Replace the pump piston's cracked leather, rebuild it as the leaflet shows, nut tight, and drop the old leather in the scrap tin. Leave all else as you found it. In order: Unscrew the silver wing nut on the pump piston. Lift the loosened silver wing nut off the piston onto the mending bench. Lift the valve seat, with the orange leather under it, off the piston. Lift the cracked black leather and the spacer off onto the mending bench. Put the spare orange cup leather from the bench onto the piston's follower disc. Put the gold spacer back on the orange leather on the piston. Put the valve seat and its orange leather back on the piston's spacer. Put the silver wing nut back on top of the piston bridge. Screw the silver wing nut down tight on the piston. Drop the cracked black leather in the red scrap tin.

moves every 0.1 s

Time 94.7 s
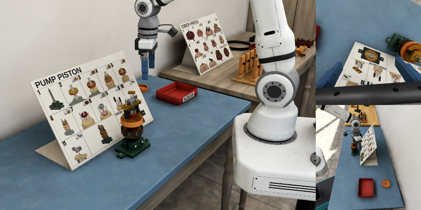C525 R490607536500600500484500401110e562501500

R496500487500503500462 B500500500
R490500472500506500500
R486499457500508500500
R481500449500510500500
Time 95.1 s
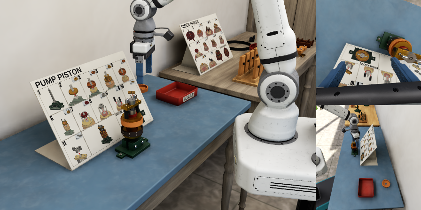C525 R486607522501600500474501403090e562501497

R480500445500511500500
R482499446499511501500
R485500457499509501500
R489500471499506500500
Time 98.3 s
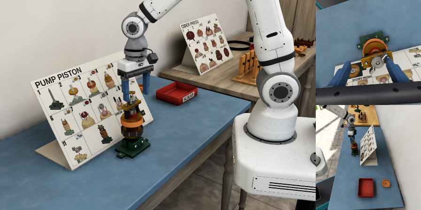C525 R482615502499600501427500432072e557502492

R525500492499506499500
R524500502499506500500
R518500511499507500500
R510499518500507500500
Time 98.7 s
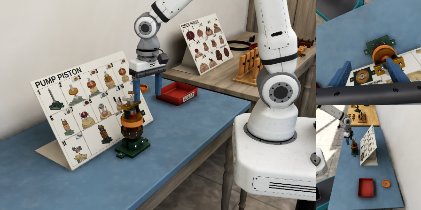C525 R491615503499600500420499440072e564500491

R500499521500507500500
R492500521500507499500
R484500515500507499500
R479500507500507500500
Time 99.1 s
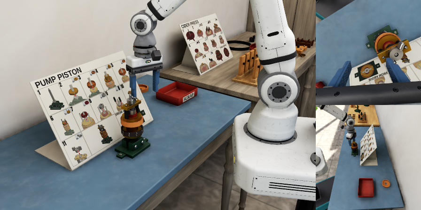C525 R487615510500600499414500448072e561501494

R480499496501507500500
R484499487501507500500
R490500479500507501500
R499500474500507501500
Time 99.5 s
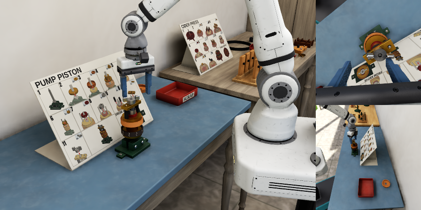C525 R481615504500600500409500458072e556502493

R509500474500506501500
R516500478499506500500
R521499487499507500500
R522499496499507500500
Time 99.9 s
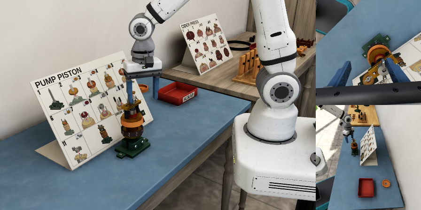C525 R488615497499600500406500467072e561500490

R519499507500507500500
R515500516500507499500
R506500521500506499500
R496500522500506500500
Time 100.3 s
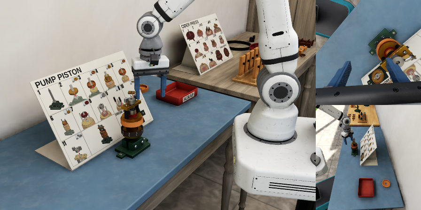C525 R492614503500600500403500476072e566499491

R488500518500507500500
R482500512500507500500
R479499501501507500500
R480499490501507500500
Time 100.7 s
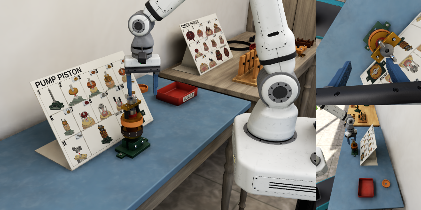C525 R485614506500600500401500487072e560501493

R486499481500507500500
R493500475500507500500
R502500474500507501500
R510500475500507501500
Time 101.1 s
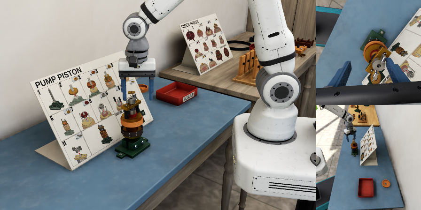C525 R483614496500600501400500498072e558501490

R517499483499507500500
R520499492499506500500
R520500503500507500500
R518500512500507500500
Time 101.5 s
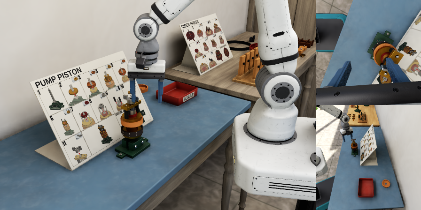C525 R491614494499600501400499508072e565499489

R511500519499507499500
R503500522499507499500
R492499521500507500500
R485499515501507500500
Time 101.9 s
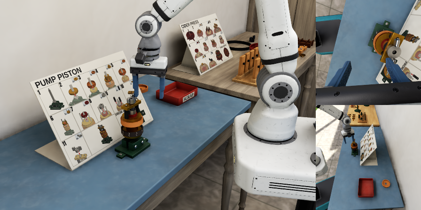C525 R491614503500600500402500518072e565499491

R480500505501507500500
R478500495500507500500
R481500485500507500500
R486500477500507500500
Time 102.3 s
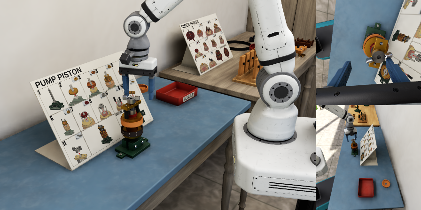C525 R483614499501600500404501529072e558501491

R495500473500506501500
R503500473500506501500
R512499479499506501500
R518499488499507500500
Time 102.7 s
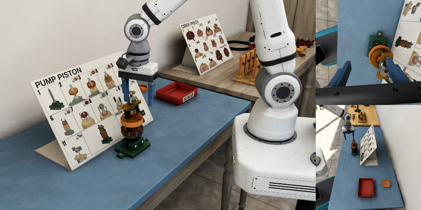C525 R485614490500600500408499538072e560501488

R521500499499507500500
R520500508500506500500
R514499517500507500500
R507499521500507499500
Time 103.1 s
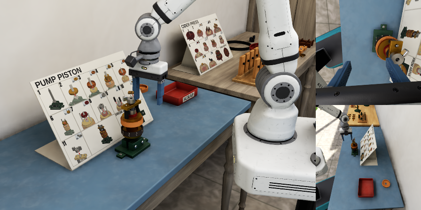C525 R491614494499600500412499548072e566499489

R498500521500507499500
R489500518500507500500
R485500510500507500500
R484499502500506500500
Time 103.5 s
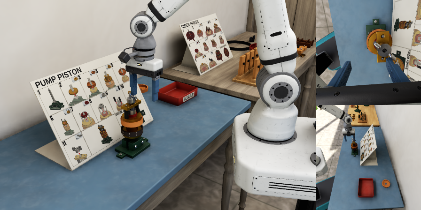C525 R487614500500600500417500556072e562500491

R487500498501504500500
R490500499
R491500503
R490502507
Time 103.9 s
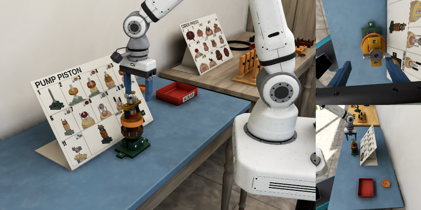C525 R483614500500600500419500558072e558501491

R488503505
R488502500
R491502496
R494501494
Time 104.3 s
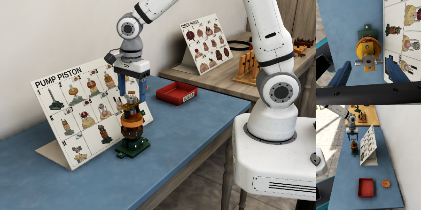C525 R478615500500600500419500558072e554503491

R497501496
hold
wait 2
R499500499
R499500500499500500472
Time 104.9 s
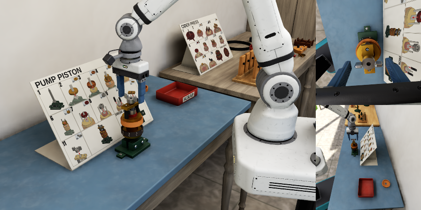C525 R477615499500600500419500558072e553503491

R499500500
hold
hold
hold
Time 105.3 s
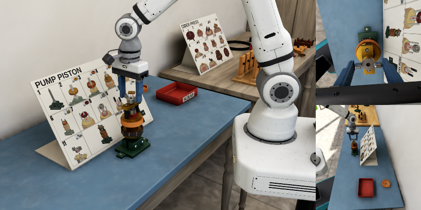C525 R477615499500600500419500558056e553503491

hold
hold
hold
R500497500500495500500
R500494500500491500500
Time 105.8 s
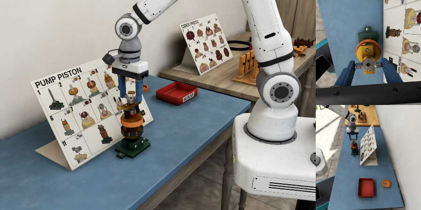C525 R477615499500600500417500556055e553503491

R500493500500489500500
R500493500500490500500
R500491500500493500500
R501488500
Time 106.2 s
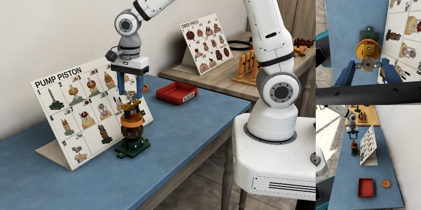C525 R477612499500600500410500544055e555503491

R501491500
hold
hold
R500494492500502500500
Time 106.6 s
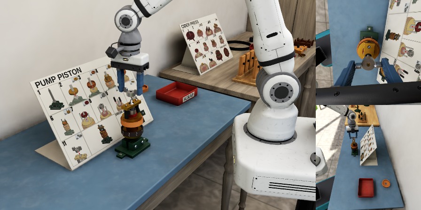C525 R477610499500600500410500543055e556502491

R501489481500504500500
R501497465501506500500
R501510453500507500500
R501527451500507500500
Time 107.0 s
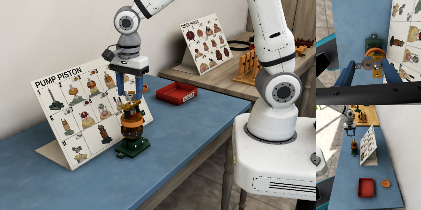C525 R477609486500600501414500551055e556502487

R501541457499507500500
R500554468499505500500
R500562478499503500500
R500565486499502501500
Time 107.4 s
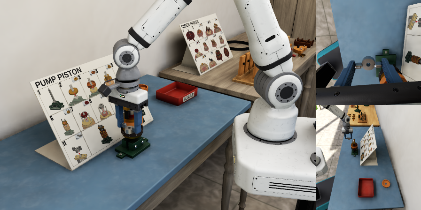C525 R477631471501600500418500557055e543508481

R501565492
R501557497500501500500
R500546499
R500532500
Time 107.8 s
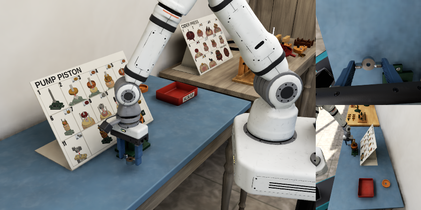C525 R477655469501600500419501558055e527518477

R500521500500500501500
R500510500
hold
hold
R501501500500500500514
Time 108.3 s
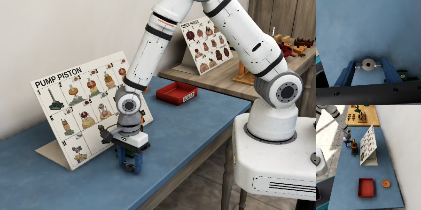C525 R477660469500600500419500558055e524521476

R501500500500500500517
hold
R500499500
hold
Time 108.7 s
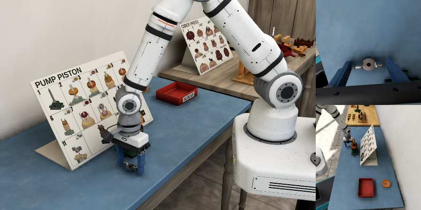C525 R478660469500600500419500558072e524521476

hold
hold
R500487501499500501518
R500473501497500502500
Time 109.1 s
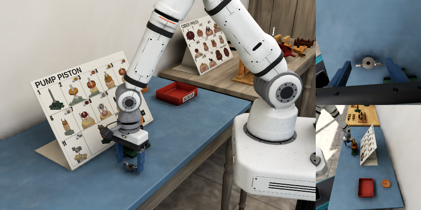C525 R477657469499600499419500558072e525520477

R501459501496500503500
R501450502495500503500
R501444504495500503500
R501441506494500504500
